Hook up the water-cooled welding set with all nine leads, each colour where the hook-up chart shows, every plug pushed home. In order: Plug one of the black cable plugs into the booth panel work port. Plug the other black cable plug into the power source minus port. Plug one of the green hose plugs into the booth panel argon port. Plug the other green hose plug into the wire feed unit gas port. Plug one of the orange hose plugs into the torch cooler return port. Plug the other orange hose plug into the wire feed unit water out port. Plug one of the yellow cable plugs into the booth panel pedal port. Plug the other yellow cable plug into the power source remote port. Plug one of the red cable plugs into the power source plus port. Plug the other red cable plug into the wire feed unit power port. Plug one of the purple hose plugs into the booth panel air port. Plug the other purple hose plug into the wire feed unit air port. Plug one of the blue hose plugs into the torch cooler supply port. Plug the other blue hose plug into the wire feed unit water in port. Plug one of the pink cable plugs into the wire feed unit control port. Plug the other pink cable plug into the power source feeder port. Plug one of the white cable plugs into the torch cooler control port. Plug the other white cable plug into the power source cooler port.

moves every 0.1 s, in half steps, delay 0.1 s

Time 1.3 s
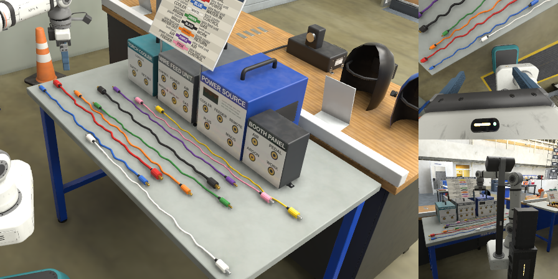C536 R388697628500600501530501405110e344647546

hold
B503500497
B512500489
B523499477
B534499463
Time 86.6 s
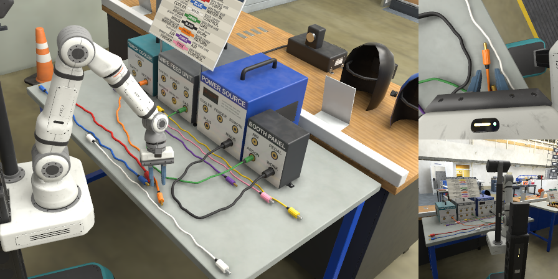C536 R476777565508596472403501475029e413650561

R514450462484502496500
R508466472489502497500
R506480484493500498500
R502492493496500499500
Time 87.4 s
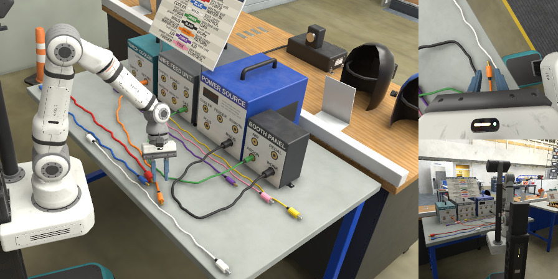C536 R479767557510592462403501476029e408649559

hold
R500514500500498500500
R500530500
R499548498500498500500
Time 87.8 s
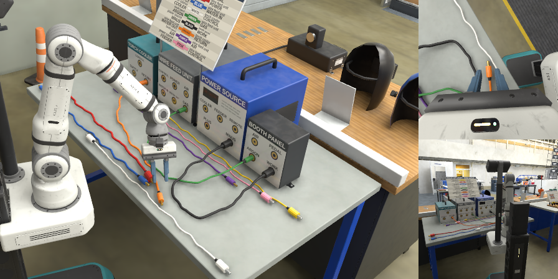C536 R479771557511592462403501475029e411649560

R501558496500496500500
R501564496
R501560498500496500500
R500552500
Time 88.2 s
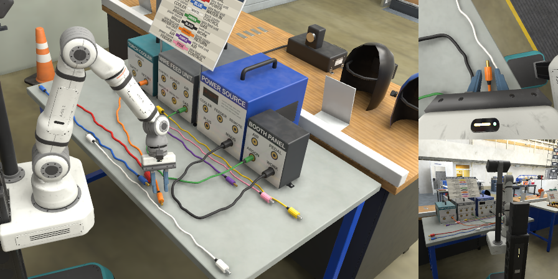C536 R479783557511592462404501473029e421652563

R499542498
R500530500
R502520499
R500510500
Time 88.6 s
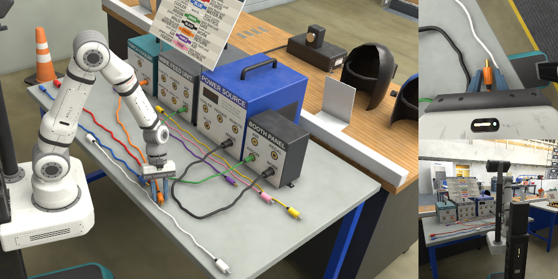C536 R479788557511592462404501473029e427654564

hold
hold
hold
hold
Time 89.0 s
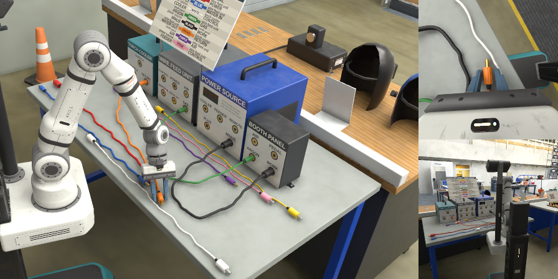C536 R479788557511592462404501473029e427655565

hold
hold
R500508500500500500471
hold
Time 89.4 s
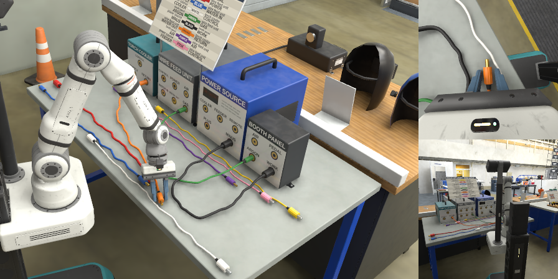C536 R479788557511592462404501473029e427655565

hold
R499508498502500499500
hold
R499500498
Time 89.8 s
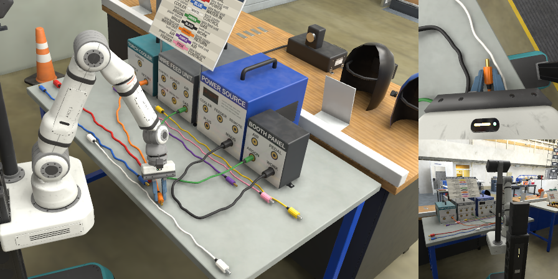C536 R479788557512592462404501473019e427654565

R499486498
R500460500
R498432501
R502422512500494500500
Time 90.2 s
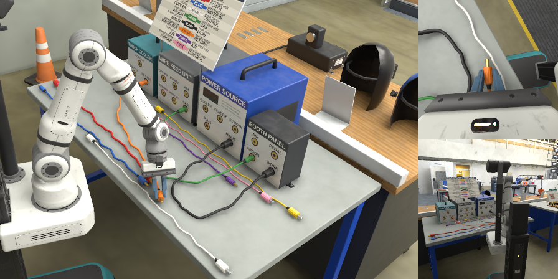C536 R479781557512592462404501473019e420652562

R506428527501488502500
R513444550501478502500
R519460570500470500500
R521472583500462500500
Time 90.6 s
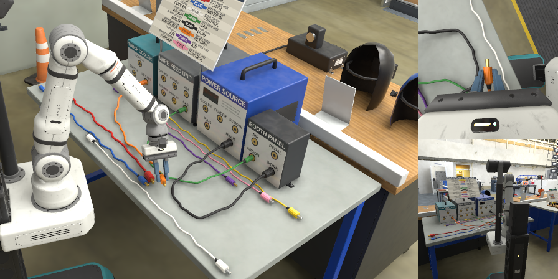C536 R481769566517592464409501459019e411649562

R523474591500460500500
R524476593500460500500
R523476591500460500500
R523476591502460499500
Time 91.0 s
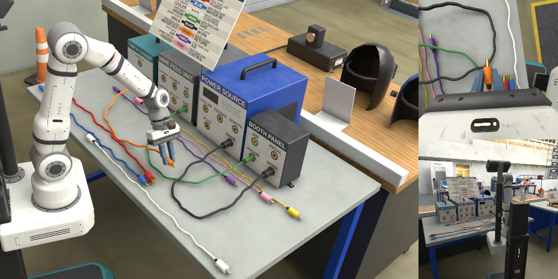C536 R486764584526592470424500435019e410650565

R521476592502460501500
R516480593501460502500
R509484593500460500500
R502490596502460499500
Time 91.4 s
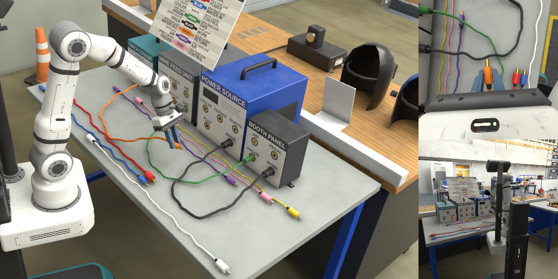C536 R489760603533592478445500417019e411650570

R495492595502460499500
R494494598500460500500
R492496598500460500500
R492496598501460502500
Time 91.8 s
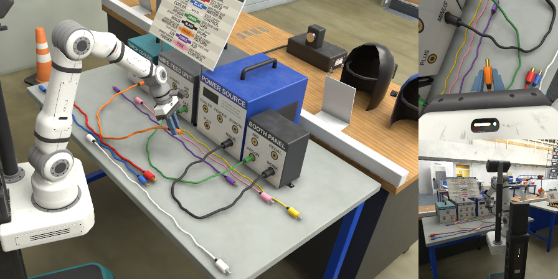C536 R488758626539592490474500403019e412652575

R492494597502460501500
R490494597502460499500
R490496597502460499500
R490496597500460500500
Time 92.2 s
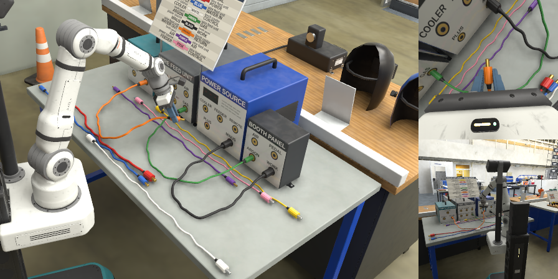C536 R486757645540592501502500400019e413654582

R490496597500460500500
R483498595500460500500
R475504591502460501500
R465512586502460501500
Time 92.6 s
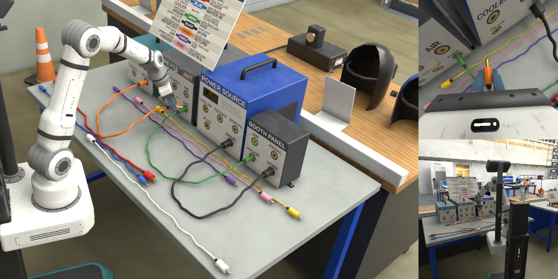C536 R483757662539592511527500404019e415657589

R454518583500460500500
R446522579500460500500
R446526577500460500500
R454530570501464502500
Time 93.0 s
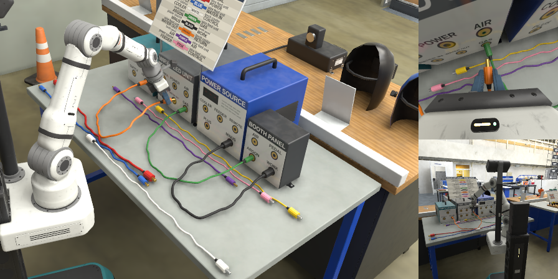C536 R472762681534592522555500417019e414660597

R463536563501470502500
R482542549502480499500
R500550534502490499500
R510546520
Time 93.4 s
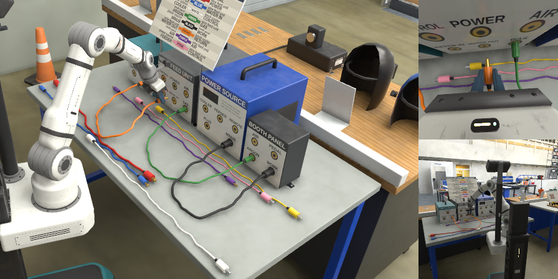C536 R469772690530592526565500424019e416665605

R512534511
R506518505500500500500
hold
hold
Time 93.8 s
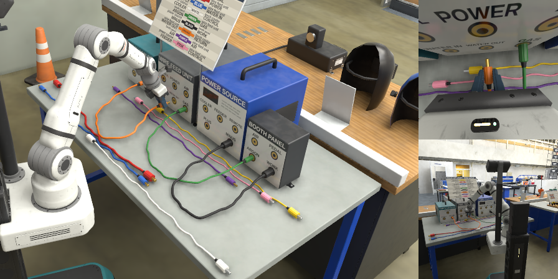C536 R470775691530592526565500424019e418668608

hold
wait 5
R506496507
R514494512
R519494515
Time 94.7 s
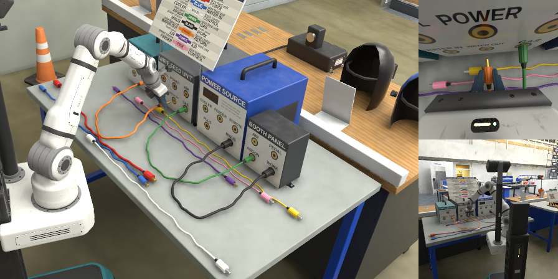C536 R472775692530592526565500424019e418668608

R517498514
R515500514
R515500514
R511498509
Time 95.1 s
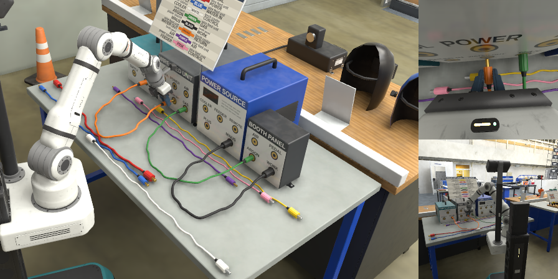C536 R475775695530592526565500424019e420670610

hold
R503496503502500499500
hold
hold
R515498514502498499500
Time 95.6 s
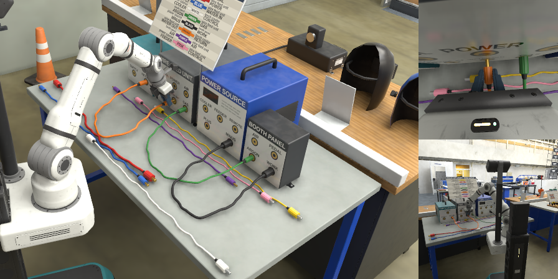C536 R475775695530592526565500424019e421671611

R528498523
R529498527
R523498522
hold
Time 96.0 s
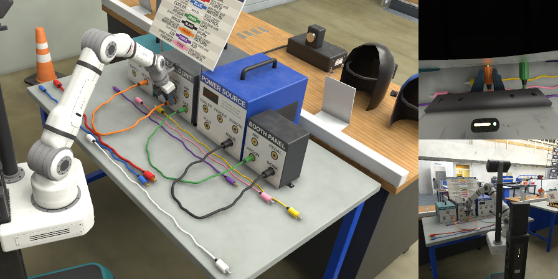C536 R477775697528593525566500425019e423674613

R520498519
R504498505
R495498497
R494498495
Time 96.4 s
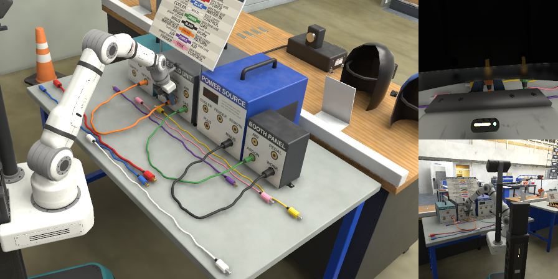C536 R478775698529592526566500425019e423673612

hold
R494496495
hold
hold
R494496495498500501519
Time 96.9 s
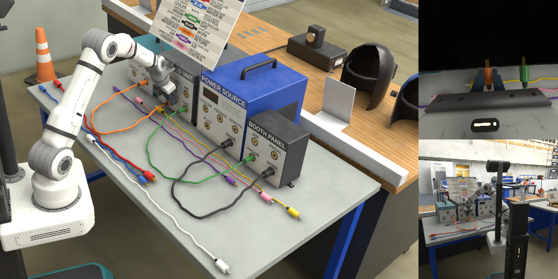C536 R478775698530592527566501425018e423673612

hold
R494496495500500500500
hold
R500502500
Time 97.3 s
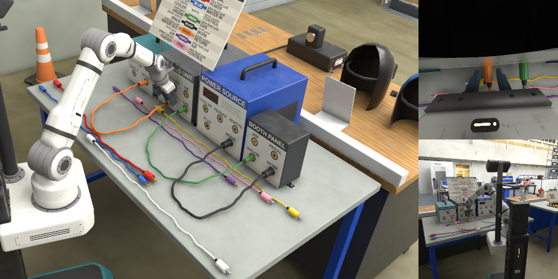C536 R478775697529592527566501425037e422672612

hold
R498492499
R494480495
R490462488
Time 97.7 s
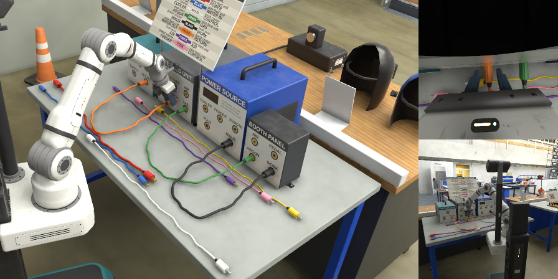C536 R477772697529592527566501425037e422672611

R487444479500502500500
R495440462500506500500
R509452441500510500500
R530474420500516500500
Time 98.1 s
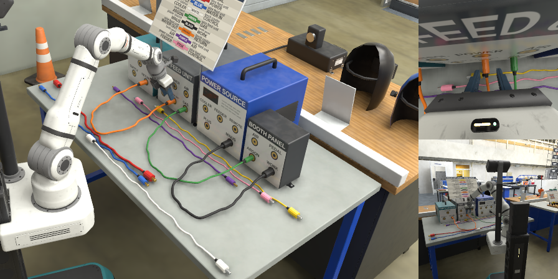C536 R477762688531592525562501422037e418665603

R546492405500522500500
R554500394498524501500
R557502391498524501500
R557502391500524500500
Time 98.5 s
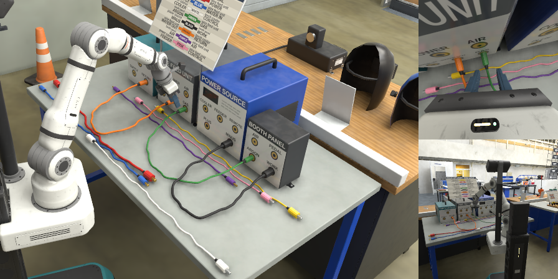C536 R488762666534592520549501413037e419660593

R557504393500526500500
R560504394500526500500
R566504399498524501500
R573502403498524499500
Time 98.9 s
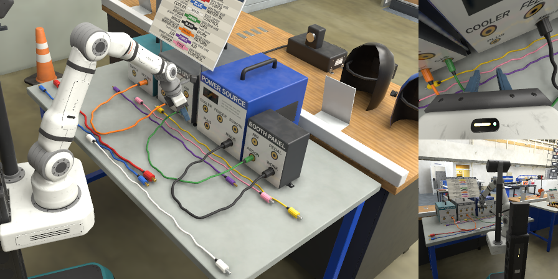C536 R501763645537592514533501406037e422657585

R576502404498526499500
R576504406500526500500
R579504407500524500500
R579502407499524498500
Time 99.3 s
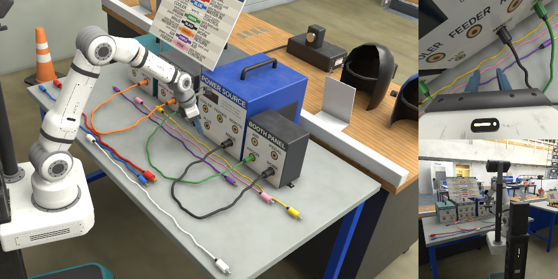C536 R515763628538592508518501402037e428658579

R579502407499524498500
R576502406500526500500
R579502407498526501500
R579502407498524499500
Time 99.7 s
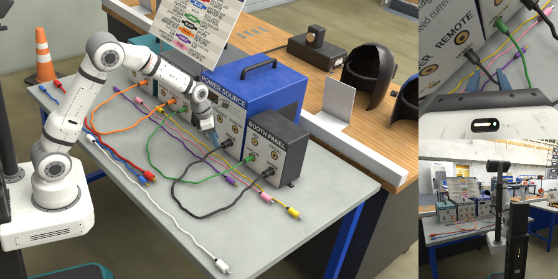C536 R533764607539592500498501400037e436661575

R579502407499524498500
R576502406500524500500
R576502406500526500500
R576504406499524498500
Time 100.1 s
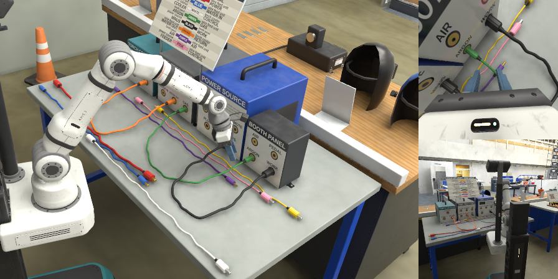C536 R548765588538592494481501402037e446665570

R577502408499524498500
R577502408499524498500
R577502408498526501500
R576502406498526501500
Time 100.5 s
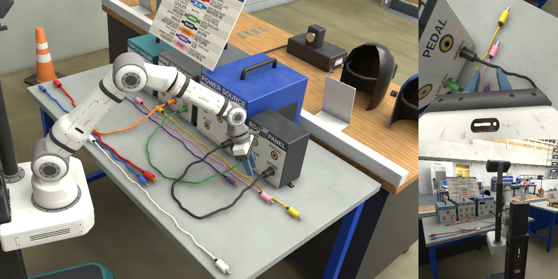C536 R562765571537592488467501406037e456673564

R577502408499524498500
R575502410499524498500
R577502416499524498500
R584502433499524498500
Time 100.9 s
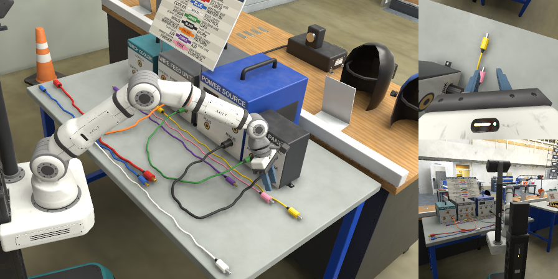C536 R577766553534592481451501413037e468685558

R590502458499524498500
R581500484500520500500
R558500497500512500500
R534498502499506498500
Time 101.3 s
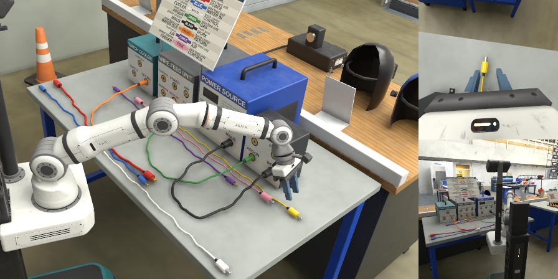C536 R593766547531592477440501420037e482706557

R515498502499504498500
R507500502
hold
hold
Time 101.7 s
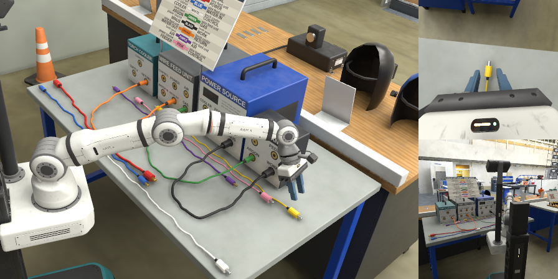C536 R595766548531592477438501421037e484712557

hold
R501506502501506498495
R501514502503512495500
R501524502507520494500
R501530502508524491500
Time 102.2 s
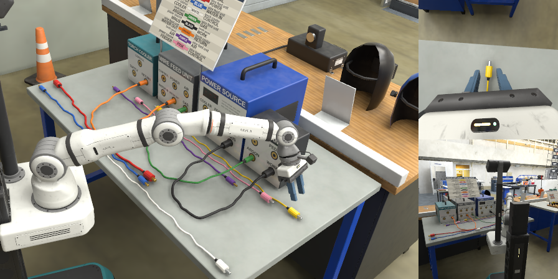C536 R595769548532592476432504426032e484711557

R502540501506522492500
R502546501505514494500
R501552502
R500552500
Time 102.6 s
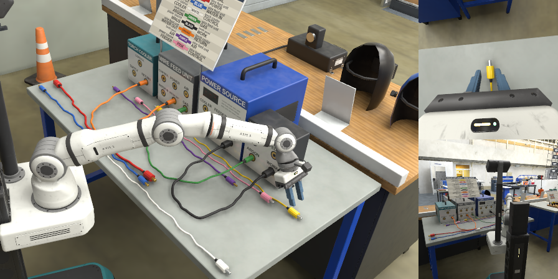C536 R596777548533591476425509435032e484713558

R500546500
R500538500
R500528500
R500518500
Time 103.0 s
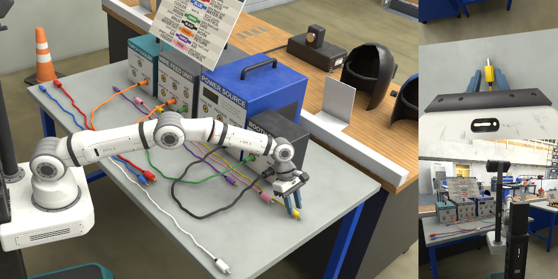C536 R596786548533591476425510435032e485716558

hold
hold
hold
hold
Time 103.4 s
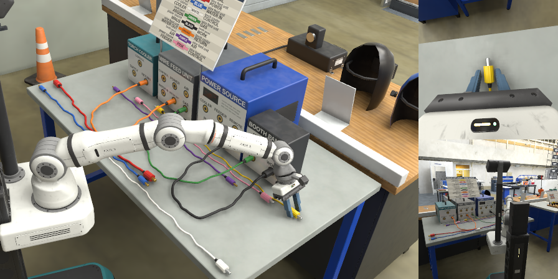C536 R596787548533591476425510435032e485716558

R500500500500502500468
hold
hold
hold
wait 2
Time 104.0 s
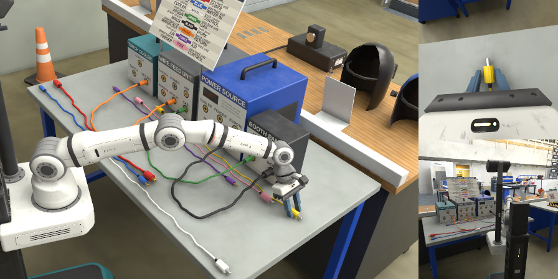C536 R596787548533591476424510435032e485717558

hold
hold
hold
hold
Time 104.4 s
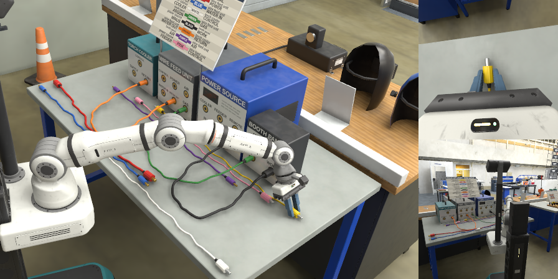C536 R596787548533591476424510435022e485717558

R500496500
R498486501
R498470501
R498444499
R498428494
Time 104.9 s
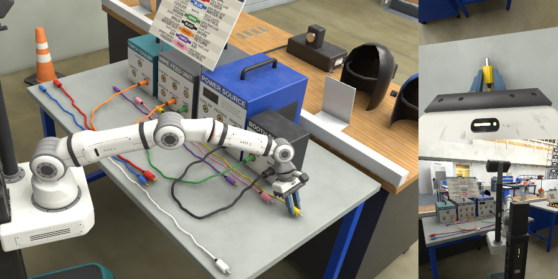C536 R596780548533591476425510435022e485714558

R494428475498498499500
R489440451495498497500
R482462420493498496500
R478480398490498495500
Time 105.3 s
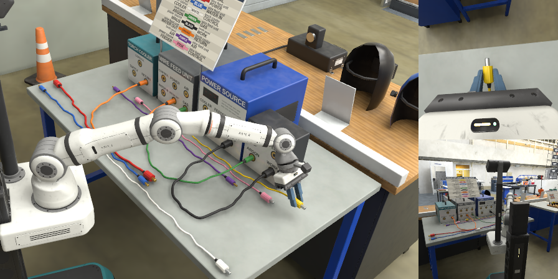C536 R593769537535590473426509434022e481705554

R477492384488496493500
R479492381486496494500
R489492382486494494500
R505494384485494492500
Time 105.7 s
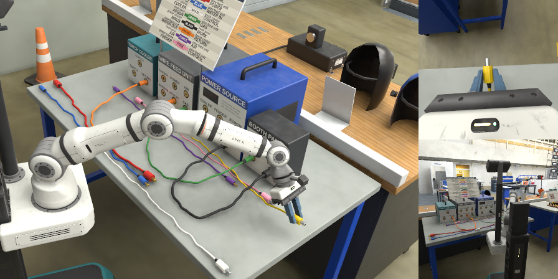C536 R590768513540585466428506430022e477697544

R521496383483494491500
R532498384482494489500
R538494390482492489500
R536494404484490488500
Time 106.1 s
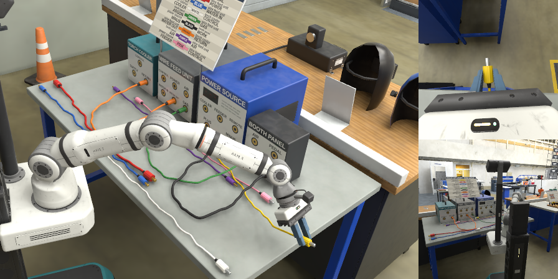C536 R596767490548577458432502426022e478704535

R521492446487484491500
R504490493493476496500
R487486546499468502500
R475486576504462507500
